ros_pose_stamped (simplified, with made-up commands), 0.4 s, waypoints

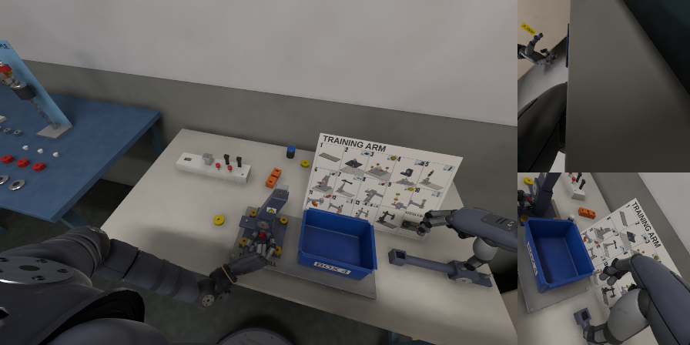R 430 -280 272, 0 0 -100, 71 71 0, 70, tips 15 4 124, 24 89 126, 7 89 125, -10 40 66, -22 39 59. L 417 119 70, 100 7 3, -6 98 -17, 25, tips 15 -28 124, 24 -67 125, 6 -68 126, -10 -41 62, -22 -39 56. Base. Head 19 48. Camera 124 26 720, 63 22 -75, 33 -94 0
right_pose: {position: {x: 0.4305, y: -0.2804, z: 0.2717}, orientation: {x: 0.384, y: 0.923, z: 0.000, w: 0.001}}
right_gripper: {position: 0.0697}
right_thumb: {thumb_x: 0.0147, thumb_y: 0.0042, thumb_z: 0.1244}
right_index: {index_x: 0.0240, index_y: 0.0887, index_z: 0.1258}
right_middle: {middle_x: 0.0069, middle_y: 0.0891, middle_z: 0.1253}
right_ring: {ring_x: -0.0095, ring_y: 0.0404, ring_z: 0.0659}
right_little: {little_x: -0.0215, little_y: 0.0387, little_z: 0.0593}
left_pose: {position: {x: 0.4165, y: 0.1187, z: 0.0700}, orientation: {x: -0.084, y: 0.691, z: -0.039, w: 0.717}}
left_gripper: {position: 0.0247}
left_thumb: {thumb_x: 0.0147, thumb_y: -0.0275, thumb_z: 0.1245}
left_index: {index_x: 0.0236, index_y: -0.0666, index_z: 0.1252}
left_middle: {middle_x: 0.0064, middle_y: -0.0679, middle_z: 0.1256}
left_ring: {ring_x: -0.0098, ring_y: -0.0408, ring_z: 0.0625}
left_little: {little_x: -0.0217, little_y: -0.0394, little_z: 0.0564}
base: {forward: 0.0000, left: 0.0000, turn_left: 0.000}
head: {pan: 0.337, tilt: 0.846}

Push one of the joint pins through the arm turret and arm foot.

right_pose: {position: {x: 0.4303, y: -0.2798, z: 0.2716}, orientation: {x: 0.384, y: 0.923, z: 0.000, w: 0.001}}
right_gripper: {position: 0.0692}
right_thumb: {thumb_x: 0.0148, thumb_y: 0.0038, thumb_z: 0.1244}
right_index: {index_x: 0.0239, index_y: 0.0890, index_z: 0.1256}
right_middle: {middle_x: 0.0068, middle_y: 0.0891, middle_z: 0.1253}
right_ring: {ring_x: -0.0095, ring_y: 0.0405, ring_z: 0.0659}
right_little: {little_x: -0.0214, little_y: 0.0386, little_z: 0.0593}
left_pose: {position: {x: 0.3941, y: 0.1173, z: 0.0700}, orientation: {x: -0.087, y: 0.694, z: -0.038, w: 0.714}}
left_gripper: {position: 0.0254}
left_thumb: {thumb_x: 0.0149, thumb_y: -0.0268, thumb_z: 0.1247}
left_index: {index_x: 0.0235, index_y: -0.0667, index_z: 0.1247}
left_middle: {middle_x: 0.0060, middle_y: -0.0665, middle_z: 0.1254}
left_ring: {ring_x: -0.0099, ring_y: -0.0411, ring_z: 0.0657}
left_little: {little_x: -0.0212, little_y: -0.0395, little_z: 0.0587}
base: {forward: -0.0001, left: 0.0000, turn_left: 0.000}
head: {pan: 0.336, tilt: 0.845}
